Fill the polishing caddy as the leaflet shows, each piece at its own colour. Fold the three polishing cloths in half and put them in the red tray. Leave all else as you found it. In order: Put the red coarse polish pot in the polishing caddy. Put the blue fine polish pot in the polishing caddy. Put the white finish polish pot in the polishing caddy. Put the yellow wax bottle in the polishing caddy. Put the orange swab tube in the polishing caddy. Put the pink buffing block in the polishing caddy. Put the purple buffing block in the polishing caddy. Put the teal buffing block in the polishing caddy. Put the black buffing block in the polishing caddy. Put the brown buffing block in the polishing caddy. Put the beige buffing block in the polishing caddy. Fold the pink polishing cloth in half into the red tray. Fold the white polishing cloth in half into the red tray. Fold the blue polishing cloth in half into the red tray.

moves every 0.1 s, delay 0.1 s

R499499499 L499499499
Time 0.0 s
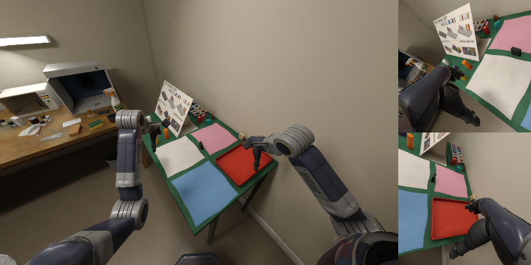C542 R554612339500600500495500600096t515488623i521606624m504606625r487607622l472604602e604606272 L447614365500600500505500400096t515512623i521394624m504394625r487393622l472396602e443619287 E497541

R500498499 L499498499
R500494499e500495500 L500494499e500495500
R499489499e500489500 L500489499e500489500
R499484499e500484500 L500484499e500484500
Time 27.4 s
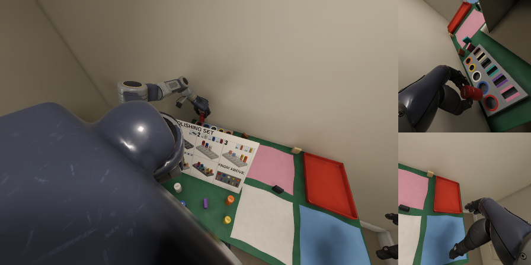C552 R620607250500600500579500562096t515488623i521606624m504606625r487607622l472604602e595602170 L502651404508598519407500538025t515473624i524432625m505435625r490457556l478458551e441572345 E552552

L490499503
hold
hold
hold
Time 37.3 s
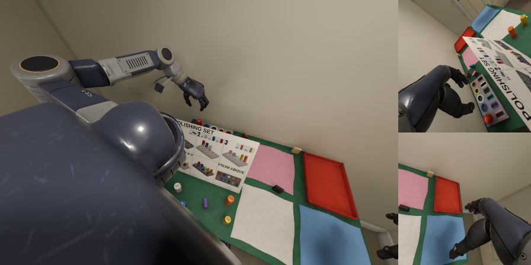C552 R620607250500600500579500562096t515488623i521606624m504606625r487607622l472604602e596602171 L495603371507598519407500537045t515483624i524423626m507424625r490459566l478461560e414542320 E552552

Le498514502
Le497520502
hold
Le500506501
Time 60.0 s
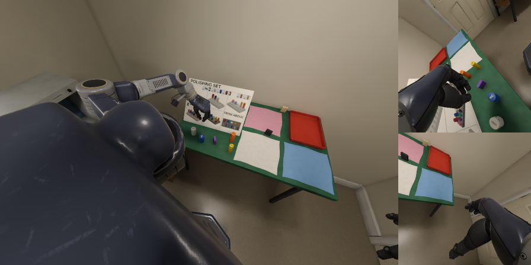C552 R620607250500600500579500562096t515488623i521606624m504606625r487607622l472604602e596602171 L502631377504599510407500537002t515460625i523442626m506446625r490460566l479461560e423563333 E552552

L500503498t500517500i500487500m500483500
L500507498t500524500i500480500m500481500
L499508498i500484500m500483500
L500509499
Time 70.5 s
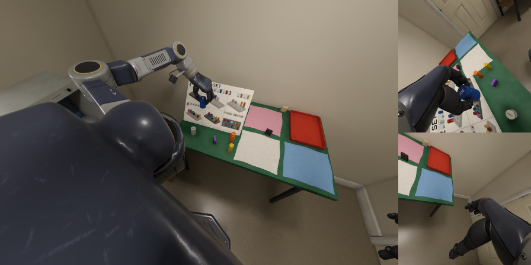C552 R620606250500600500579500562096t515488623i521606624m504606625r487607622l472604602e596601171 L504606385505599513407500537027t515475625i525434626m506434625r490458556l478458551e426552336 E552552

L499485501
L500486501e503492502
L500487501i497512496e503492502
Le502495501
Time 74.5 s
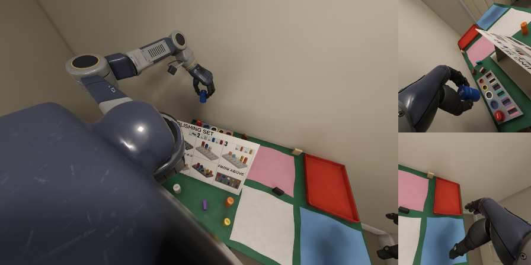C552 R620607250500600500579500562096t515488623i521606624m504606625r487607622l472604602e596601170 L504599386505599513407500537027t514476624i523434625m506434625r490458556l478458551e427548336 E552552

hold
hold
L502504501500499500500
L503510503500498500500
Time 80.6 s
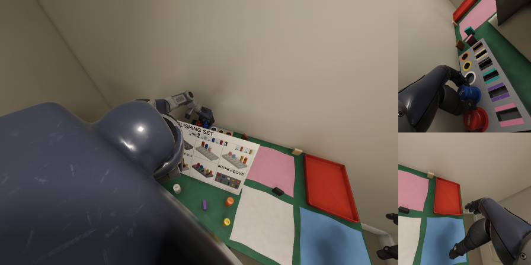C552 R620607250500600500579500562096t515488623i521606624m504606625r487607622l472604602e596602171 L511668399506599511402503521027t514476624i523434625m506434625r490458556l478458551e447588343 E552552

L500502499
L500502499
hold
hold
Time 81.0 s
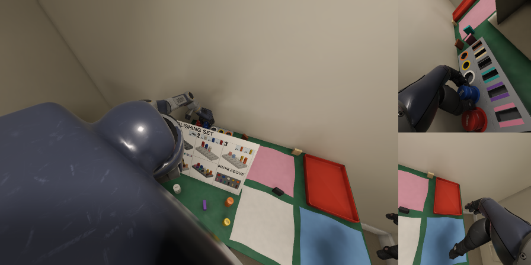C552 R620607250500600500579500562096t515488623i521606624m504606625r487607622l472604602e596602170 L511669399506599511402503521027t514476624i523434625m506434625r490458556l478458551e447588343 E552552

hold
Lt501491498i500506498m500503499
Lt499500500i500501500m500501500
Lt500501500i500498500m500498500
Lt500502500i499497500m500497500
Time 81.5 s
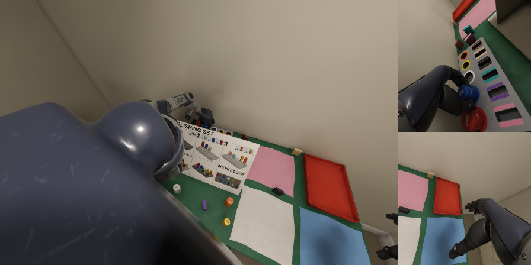C552 R620607250500600500579500562096t515488623i521606624m504606625r487607622l472604602e596602170 L511669399506599511402503521029t514477625i524433626m506434625r490458556l478458551e447588343 E552552

Lt500503500i499496500m500496500
Lt501504500i500495500m500494500r500501502l500501501
Lr500503503l500500503
Lm500497500r500502506l500501504
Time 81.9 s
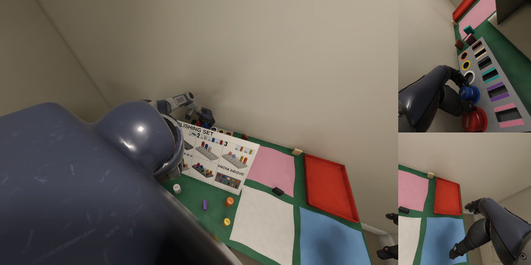C552 R620607250500600500579500562096t515488623i521606624m504606625r487607622l472604602e596602171 L511669399506599511402503521037t514480625i523428626m506428625r490458557l478459552e447588343 E552552

Lr500501504
Lr500500503l501502504
Lr500500502
L500500499r500500502l501501503
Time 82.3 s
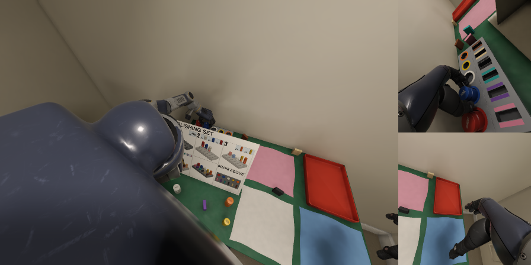C552 R620607250500600500579500562096t515488623i521606624m504606625r487607622l472604602e596602171 L511669399505599511402503521040t515481625i524427626m506427625r490460562l479461557e447588343 E552552

Lt501501499r500500502l500500502
Lr500500502
Lr500500502l500500501
hold
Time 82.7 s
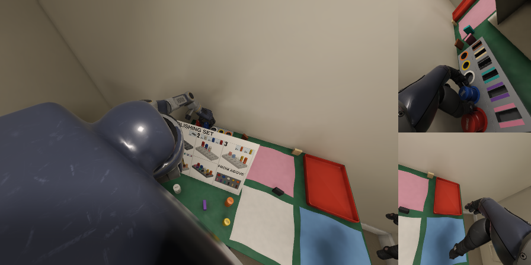C552 R620607250500600500579500562096t515488623i521606624m504606625r487607622l472604602e596602171 L511669399505599511402503521040t516481624i524427626m506427625r490460565l478461559e447588343 E552552

hold
L500490499t499500501
L500480499
L499475499t499499501
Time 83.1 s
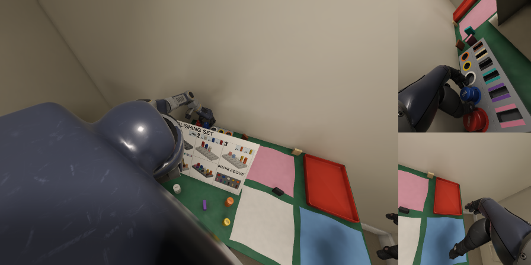C552 R620607250500600500579500562096t515488623i521606624m504606625r487607622l472604602e596602170 L511667399505599511402503521040t515482624i524427626m506427625r490460566l479461559e447588343 E552552

L499474498500501500500i500499500m500499500e492484503
L499471497501503500500e492481504
L498468496501505501500t500502500i500497500m500497500
L496465494501506501500i500498500
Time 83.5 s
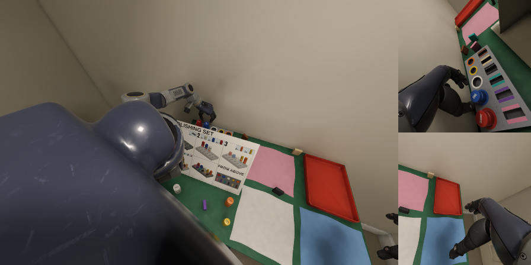C552 R620607250500600500579500562096t515488623i521606624m504606625r487607622l472604602e596602171 L511653399505599512403502525041t515481625i524425626m506425625r490460566l479461559e441579344 E552552

L494462492501506501500t500503500i500497500m500497500
L492460490501507501500e488475499
L491460488501507501500t500502500i500498500m500498500e487474497
L490460486500505500500e486479494
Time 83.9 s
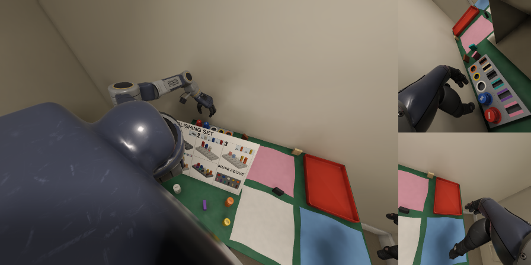C552 R620607250500600500579500562096t515488623i521606624m504606625r487607622l472604602e596601171 L508638395505599513406500534046t515483625i524423626m506423625r490460566l479461559e437571343 E552552

L489461486500504500500e487479494
L488464486e486478492
L488467484
L488469483
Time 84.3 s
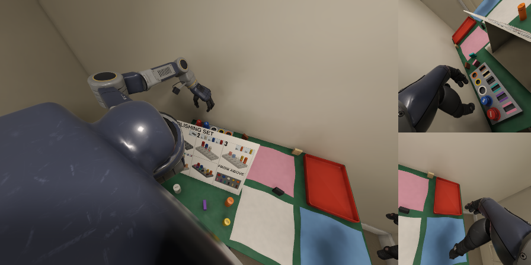C552 R620606250500600500579500562096t515488623i521606624m504606625r487607622l472604602e596601171 L503620389505599513408500538048t515484625i524422626m506422625r490460566l479461559e428559338 E552552

L488472484
L488476485
L489479486e489486488
L490482486
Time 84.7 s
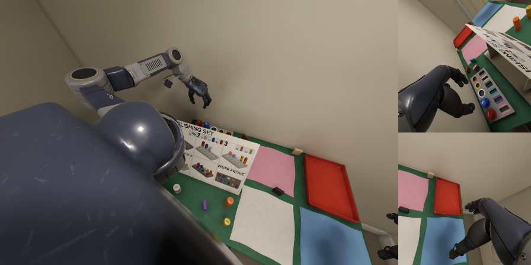C552 R620606250500600500579500562096t515488623i521606624m504606625r487607622l472604602e596601171 L498609383505599513408500538048t515484625i524422626m506422625r490460566l479461559e422553332 E552552

L491484487
L494490492
hold
hold
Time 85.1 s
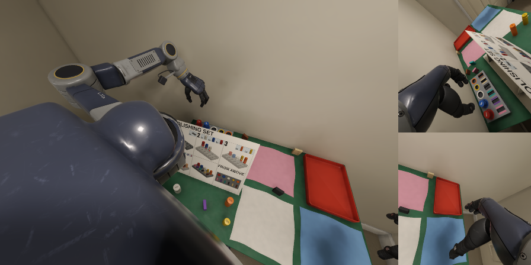C552 R620606250500600500579500562096t515488623i521606624m504606625r487607622l472604602e596601171 L495605380505599513408500538048t515484625i524422626m506422625r490460566l479461559e419551329 E552552

hold
hold
hold
B498499500
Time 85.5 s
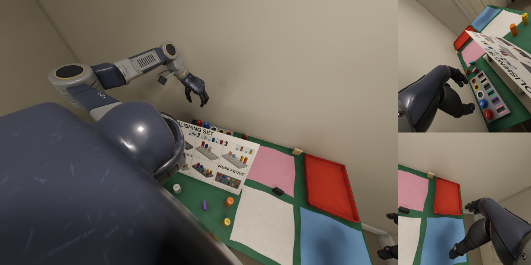C552 R620606250500600500579500562096t515488623i521606624m504606625r487607622l472604602e596601171 L495605379505599513408500538048t515484625i524422626m506422625r490460566l479461559e419551329 E552552

B492494500
B483488500
B475481500
B467476499
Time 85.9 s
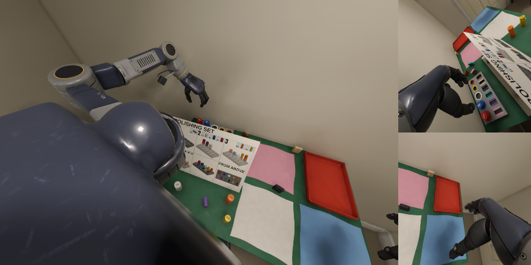C553 R619606249500600500579500562096t515488623i521606624m504606625r487607622l472604602e595601168 L495605378505599512408500538048t515484625i524422626m506422625r490460566l479461559e418551326 E552552

B460471499
B454467499
B450464499
B448462499
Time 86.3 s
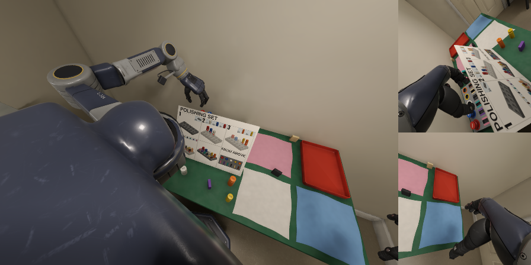C552 R620606250500600500579500562096t515488623i521606624m504606625r487607622l472604602e597601173 L495605379505599513408500538048t515484625i524422626m506422625r490460566l479461559e420551331 E552552

B447462499
B447462499
B449463499
B453465499
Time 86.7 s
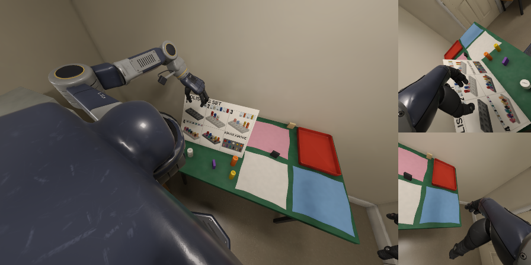C552 R620606250500600500579500562096t515488623i521606624m504606625r487607622l472604602e597601174 L495605380505599513408500538048t515484625i524422626m506422625r490460566l479461559e420551333 E552552

B457469499
B463473500
B470479500
B478484500
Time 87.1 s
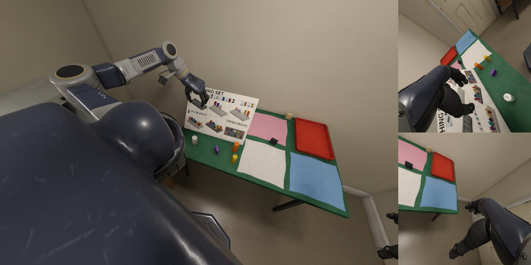C552 R620606251500600500579500562096t515488623i521606624m504606625r487607622l472604602e596601172 L495605380505599513408500538048t515484625i524422626m506422625r490460566l479461559e420551331 E552552

B487490499
hold
hold
hold
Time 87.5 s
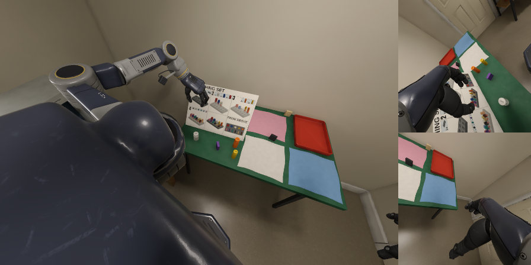C552 R620606251500600500579500562096t515488623i521606624m504606625r487607622l472604602e596601172 L495605380505599513408500538048t515484625i524422626m506422625r490460566l479461559e420551330 E552552

hold
hold
hold
hold
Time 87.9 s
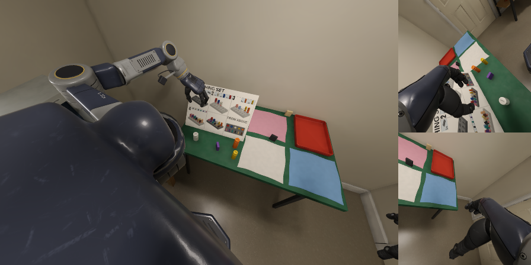C552 R620606250500600500579500562096t515488623i521606624m504606625r487607622l472604602e596601171 L495605379505599513408500538048t515484625i524422626m506422625r490460566l479461559e419551329 E552552

hold
hold
hold
L499507498i500501500m500501500
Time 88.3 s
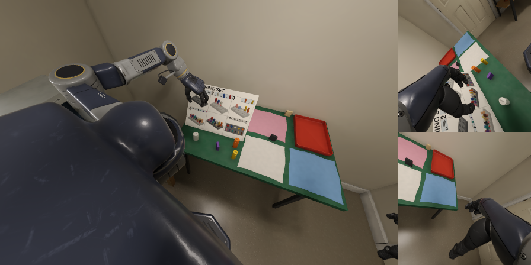C552 R620606250500600500579500562096t515488623i521606624m504606625r487607622l472604602e596601171 L495605380505599513408500538048t515484625i524422626m506422625r490460566l479461559e419551329 E552552

L499515498
L499519499
L499521499t500499500e501510502
L498525499e500511501
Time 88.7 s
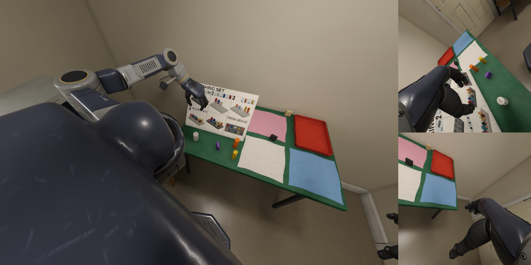C552 R620606250500600500579500562096t515488623i521606624m504606625r487607622l472604602e596601171 L495612380505599513408500538047t515485625i524423626m506422625r490460566l479461559e419555329 E552552

L499528499e500515500
L498531498e501515501
L498533499
L498535499500499500500
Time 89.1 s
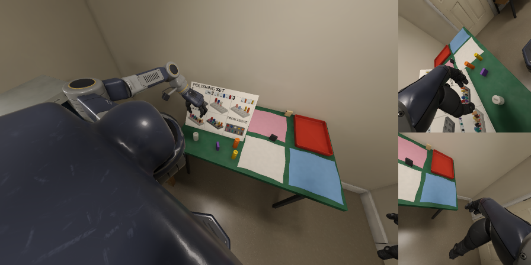C552 R620606250500600500579500562096t515488623i521606624m504606625r487607622l472604602e596601171 L494627380505599513408500538047t515484625i524423626m506422625r490460566l479461559e419562330 E552552

L498536499
L499535499e504518501
L499534499e505515502
L498531499
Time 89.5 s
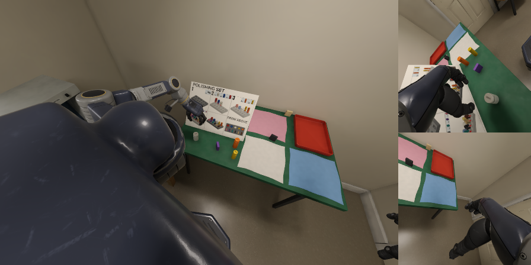C552 R620606250500600500579500562096t515488623i521606624m504606625r487607622l472604602e596601171 L494641380505599513407500538046t515484625i524423626m506422625r490460566l479461559e421570330 E552552

L498528498
L499525498
L499523499
L499520499e505509501
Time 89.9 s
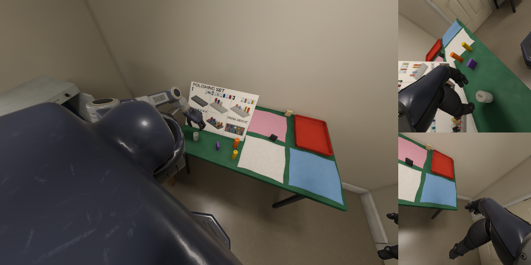C552 R620606250500600500579500562096t515488623i521606624m504606625r487607622l472604602e596601171 L493655379505599513407500538046t515484625i524423626m506422625r490460566l479461559e423579330 E552552

L499517499
L499509499
hold
L500499499
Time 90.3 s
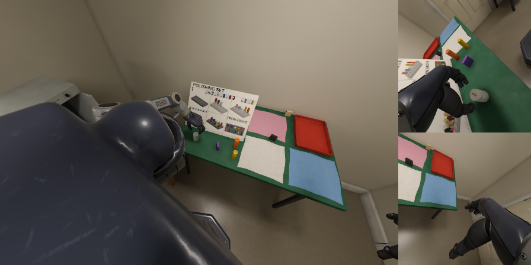C552 R620606250500600500579500562096t515488623i521606624m504606625r487607622l472604602e596601171 L493660379505599513407500538046t515484625i524423626m506422625r490460566l479461559e424581330 E552552

hold
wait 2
L500504499
L499509499
L499513499
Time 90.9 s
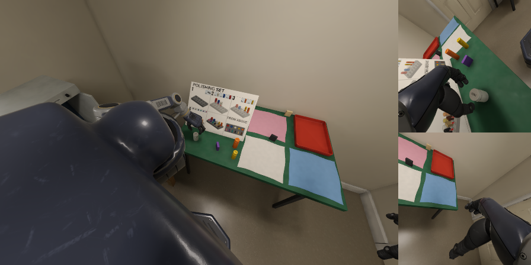C552 R620606250500600500579500562096t515488623i521606624m504606625r487607622l472604602e596601171 L493662379505599513407500538046t515484625i524423626m506422625r490460566l479461559e425583330 E552552

L500516499500499500500
L500517499
L499516499e505507501
L499513499501500500500
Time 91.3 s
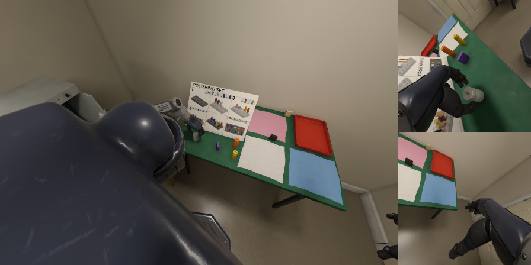C552 R620606250500600500579500562096t515488623i521606624m504606625r487607622l472604602e596601171 L493669379505599513407500537046t515484625i524423626m506422625r490460566l479461559e426586329 E552552

L500511499
L500506498
hold
hold
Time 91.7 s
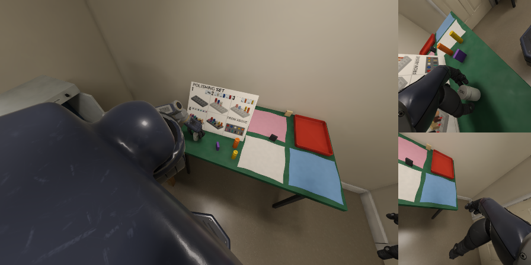C552 R620606250500600500579500562096t515488623i521606624m504606625r487607622l472604602e596601171 L493673379505599513407500537046t515484625i524423626m506422625r490460566l479461559e428588329 E552552

Lt500495500i500505500m500505500
hold
Lt500494500i500506500m500505500
Lt500495500i500506500m500505500
Lt500495500i500506500m500505500
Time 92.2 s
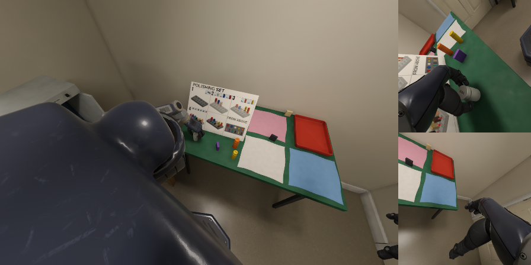C552 R620606250500600500579500562096t515488623i521606624m504606625r487607622l472604602e596601171 L493673379505599513407500537037t515479625i524428626m506427625r490460566l479461559e428588329 E552552

Lt500495500i500506500m500505500
Lt500499500i500501500m500505500
Lt500498499i500502499m500501499
Lt501491498i499505499m500503499
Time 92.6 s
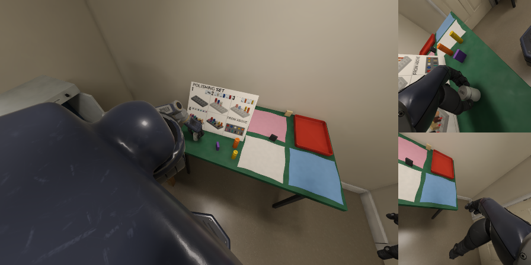C552 R620606250500600500579500562096t515488623i521606624m504606625r487607622l472604602e596601171 L493673379505599513407500537030t515476625i524432626m506432626r490460566l479461559e428588329 E552552

Lt501484496i499508498m500505498r500500497l500500497
Lt502480494i499510497m500508497l501500497
Lt502481495r500500497
Li499511497r500500497l501499498
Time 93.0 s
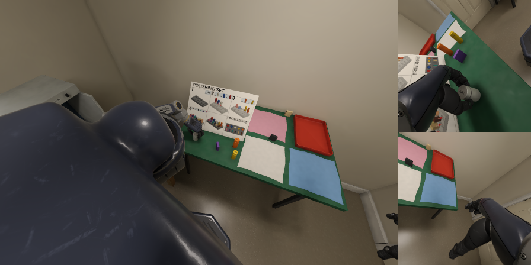C552 R620606250500600500579500562096t515488623i521606624m504606625r487607622l472604602e596601171 L493673379505599513407500537027t515474624i524432625m506433625r490460563l479461557e428588329 E552552

Lr500500497l501500498
Ll500500498
Lr500500497l500500498
hold
Lr500499497l500499498
hold
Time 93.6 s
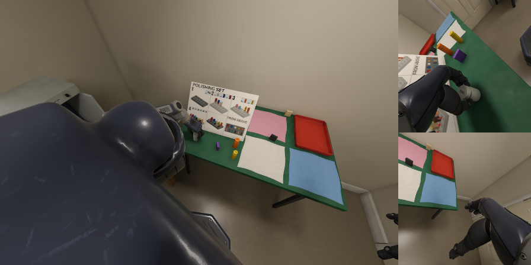C552 R620606250500600500579500562096t515488623i521606624m504606625r487607622l472604602e596601171 L493673379505599513407500537027t515474624i525433625m506433625r491460559l479460553e428588329 E552552

hold
Lr499499499l500499499
hold
L500498500
L500496500r500498499l500499499
L499495499
L499494498
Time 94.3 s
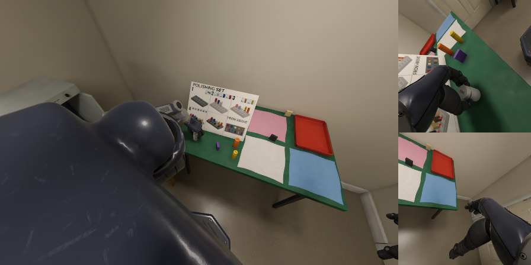C552 R620606250500600500579500562096t515488623i521606624m504606625r487607622l472604602e596601171 L493672380505599513407500537027t515474624i525433625m506433625r490458556l478458551e428588330 E552552

L499492499
L500490499
L500489499
L501488499
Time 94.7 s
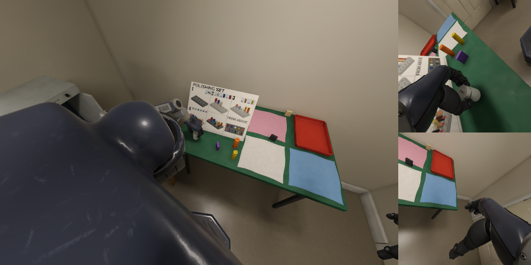C552 R620606250500600500579500562096t515488623i521606624m504606625r487607622l472604602e596601171 L493669379505599513407500537027t515474624i525433625m506433625r490457556l478458551e427587329 E552552

L502486499e498491503
L504485500e498489504
L505485500
L505484499
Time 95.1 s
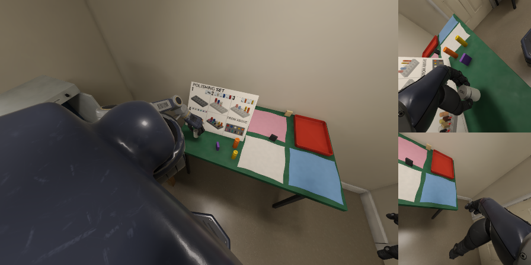C552 R620606250500600500579500562096t515488623i521606624m504606625r487607622l472604602e596601171 L494664380505599513407500537027t515474624i525433625m506433625r490457556l478458551e425583330 E552552

L505483499
L505481499
L506480499
L507479500t503482495i497511497e500486505
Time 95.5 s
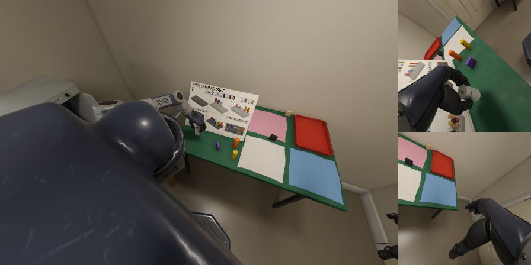C552 R620606250500600500579500562096t515488623i521606624m504606625r487607622l472604602e596601171 L497656380505599513407500537027t515474624i525433625m506433625r490457556l478458551e424579331 E552552

L508477500
L508476499
L508475499
L508473500e501484505
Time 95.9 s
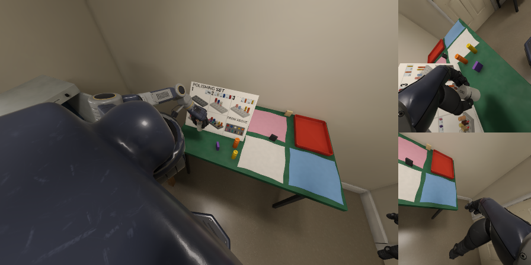C552 R620606250500600500579500562096t515488623i521606624m504606625r487607622l472604602e596601171 L500647380505599513407500537027t516474624i523432625m506433625r490457556l478458551e424574332 E552552

L509472500e502482506
L509472500
L510472499
L509471499
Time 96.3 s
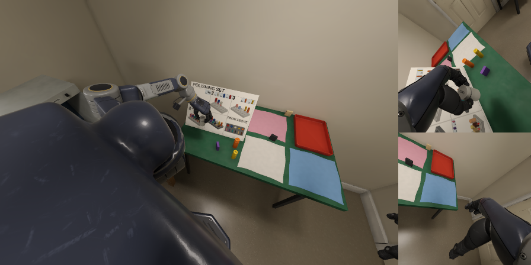C552 R620606250500600500579500562096t515488623i521606624m504606625r487607622l472604602e596601171 L504633380505599513407500537027t516474624i523432625m506433625r490457556l478458551e425565335 E552552

L509471499e504484505
L509472500e504482505
L509473500
L509474499
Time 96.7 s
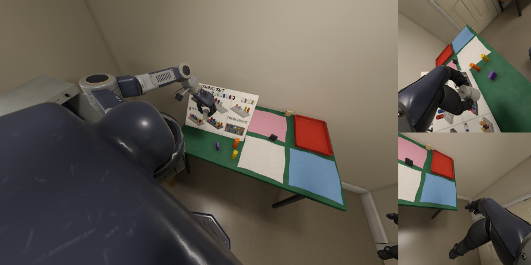C552 R620606250500600500579500562096t515488623i521606624m504606625r487607622l472604602e596601171 L509621381505599513407500537027t516474624i523432625m506433625r490457556l478458551e426558337 E552552

L508475499
L507477499
L506478499e506486504
L506479500
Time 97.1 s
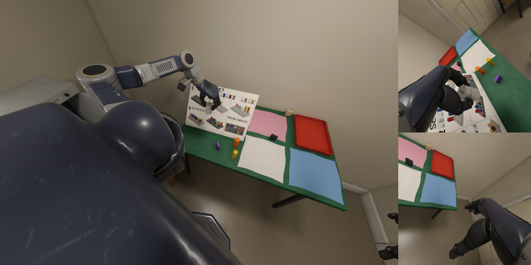C552 R620606250500600500579500562096t515488623i521606624m504606625r487607622l472604602e596601171 L512612381505599513407500537027t516474624i523432625m506433625r490457556l478458551e428555338 E552552

L506481500t501482495i499511497
L505483499
L505484499
L504485499
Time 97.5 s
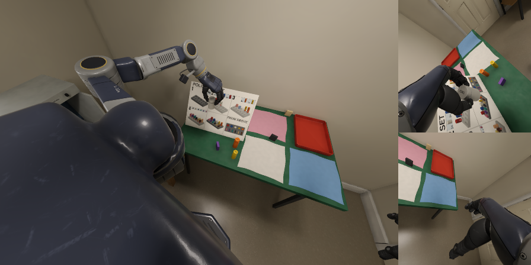C552 R620606250500600500579500562096t515488623i521606624m504606625r487607622l472604602e596601171 L515603381505599513407500537027t515474624i524433625m506433625r490457556l478458551e429550339 E552552

L504485499e504492502
L503489499e504492502
L502494499
hold
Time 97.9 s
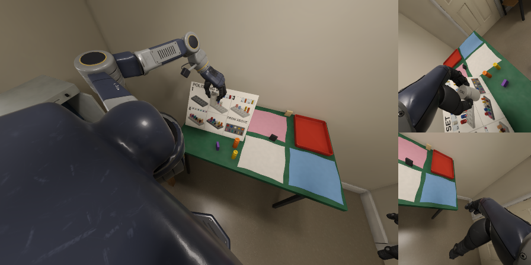C552 R620606250500600500579500562096t515488623i521606624m504606625r487607622l472604602e596601171 L517598381505599513407500537027t515474624i524433625m506433625r490457556l478458551e431547340 E552552

hold
hold
Le501496500
Le502488499
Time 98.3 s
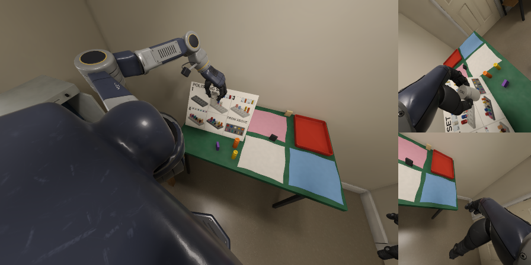C552 R620606250500600500579500562096t515488623i521606624m504606625r487607622l472604602e596601171 L517598381505599513407500537027t515474624i524433625m506433625r490457556l478458551e431547339 E552552

Le503482498
hold
hold
hold
